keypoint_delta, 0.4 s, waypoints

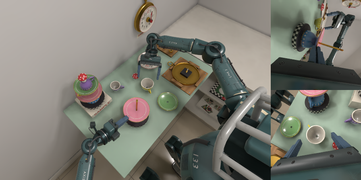R 84 723 523, -9 80 -59, -99 0 15, 101. L -39 713 258, 69 26 68, 18 -97 18, 3. Base. Camera 1608, 1 86 51, 100 -1 0

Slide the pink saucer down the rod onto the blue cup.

R500500500 L500505500499505499501496501 B500500500
